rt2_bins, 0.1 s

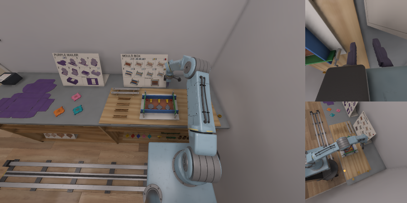R 701 62 77, -1 0 -100, 100 -8 -1, 36. Base. Head 1 54. Camera 14 186 741, 59 1 -80, 2 -100 0

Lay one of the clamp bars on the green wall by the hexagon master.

0 129 128 124 128 128 132 128 128 128 128 128 128
